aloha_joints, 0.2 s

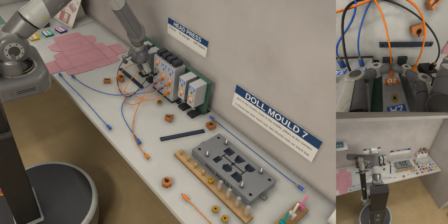R joints 0 48 6 102 17 21 -121, 667 96 101, 22 20 -95, -15 97 17, 0, tips 0 -14 159, 30 126 156, 0 8 162, -30 129 153. Torso joints 866. Base. Camera -28 -1224 1107, 42 62 -66, 86 -51 6
[0.005, 0.836, 0.097, 1.772, 0.299, 0.375, -2.108, 0.00, 0.000, -0.014, 0.159, 0.030, 0.126, 0.156, 0.000, 0.008, 0.162, -0.030, 0.129, 0.153, 0.866, 0.000, 0.000, 0.000]

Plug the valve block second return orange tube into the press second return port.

[0.008, 0.833, 0.100, 1.777, 0.301, 0.369, -2.109, 0.13, 0.000, -0.024, 0.158, 0.030, 0.124, 0.156, 0.000, 0.023, 0.159, -0.030, 0.124, 0.157, 0.866, 0.000, 0.000, 0.000]
